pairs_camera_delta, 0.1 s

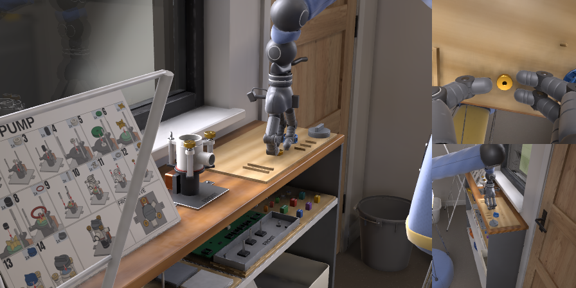R 163 18 1680, 0 95 32, 39 -29 87, 33, tips 0 -29 159, 15 27 161, -15 27 160. Camera 1427, 0 -95 -32

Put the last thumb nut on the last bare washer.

position x=+1 y=+6 z=+0 grip=+1 thumb thumb_x=+0 thumb_y=+0 thumb_z=+0 index index_x=+0 index_y=+0 index_z=+0 middle middle_x=+0 middle_y=+1 middle_z=+0
